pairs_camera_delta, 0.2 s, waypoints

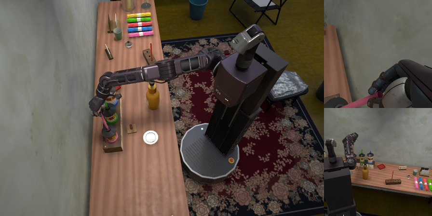R -307 29 1157, -1 51 86, -71 60 -37, 5, tips 12 29 105, 20 44 105, 5 49 105, -8 34 53, -17 34 48. Base. Camera 2160, -1 -52 -85

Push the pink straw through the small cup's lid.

position x=+4 y=+36 z=+55 rotation rx=-0.4 ry=+0.8 rz=-0.4 grip=-4 thumb thumb_x=+0 thumb_y=+3 thumb_z=-1 index index_x=+0 index_y=+0 index_z=+0 middle middle_x=+0 middle_y=-2 middle_z=-1 ring ring_x=+0 ring_y=+1 ring_z=-2 little little_x=+0 little_y=+0 little_z=+0 | base forward=+0 left=+0 turn_left=+0.0
